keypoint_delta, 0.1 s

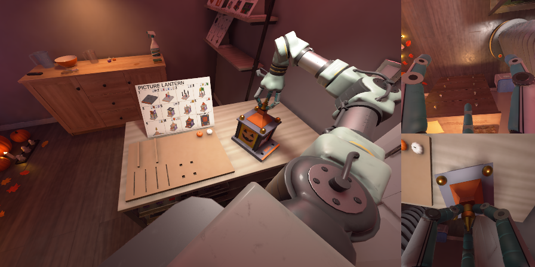R 298 391 564, 0 100 0, 100 0 -4, 20, tips 0 -18 146, 16 9 146, -16 9 146. L -568 369 -187, 0 100 0, 76 0 65, 142, tips 0 82 147, 71 -41 147, -71 -41 147. Base. Head -40 46. Camera 646, 0 72 70, 100 0 0

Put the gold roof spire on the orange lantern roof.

R501500499514501506484501498t500512495i485490492m515491492 L500500500 B500500500
